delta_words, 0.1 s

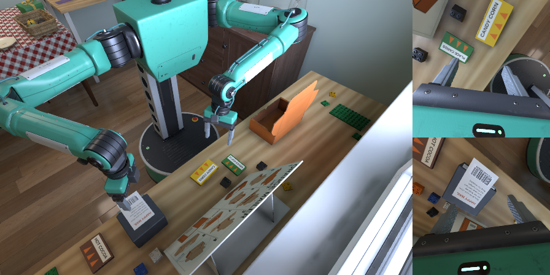R -240 630 314, 0 100 -1, 3 1 100, 94. L 33 677 555, -5 98 -21, -90 5 44, 81. Base. Camera 804, -2 77 64, 100 2 0

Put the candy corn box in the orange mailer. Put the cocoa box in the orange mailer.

R left 30 down 7 near 32 tipaway 2 cw 9 tipleft 2 L left 20 down 6 near 24 tipaway 1 cw 5 B500500500
